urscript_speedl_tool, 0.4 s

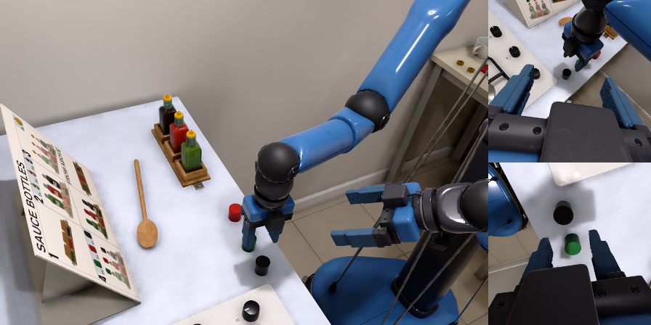R 102 787 594, -4 100 -2, -93 -4 -37, 52. L 233 604 512, -75 57 33, 40 0 92, 94. Base. Camera 876, 6 69 72, 100 -8 0

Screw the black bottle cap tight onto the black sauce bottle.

speedl(in_tool([0.051, -0.013, 0.062, 0.10, -0.01, -0.22]), a=5) # right
rq_move(114) # right
speedl(in_tool([0.000, 0.000, 0.000, 0.00, 0.00, 0.00]), a=5) # left
rq_move(0) # left
set_base([0.000, 0.000, 0.000])
